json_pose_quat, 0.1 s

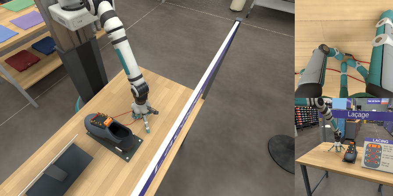R 668 -117 2, -1 0 -100, -73 -69 0, 14, tips 0 -15 132, 111 -36 131, 9 12 133, -9 12 132, -113 -37 129. Base. Camera 1028 -482 849, -39 46 -80, 76 65 0
{"arm": {"position": [0.668, -0.117, 0.002], "rotation": [0.001, 0.918, -0.396, -0.003], "gripper": 0.014, "thumb": [0.000, -0.015, 0.132], "index": [0.111, -0.036, 0.131], "middle": [0.009, 0.012, 0.133], "ring": [-0.009, 0.012, 0.132], "little": [-0.113, -0.037, 0.129]}, "base": [0.000, 0.000, 0.000]}

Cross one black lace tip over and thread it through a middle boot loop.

{"arm": {"position": [0.669, -0.116, 0.005], "thumb": [0.000, -0.016, 0.132], "index": [0.113, -0.037, 0.129], "ring": [-0.008, 0.013, 0.132]}}
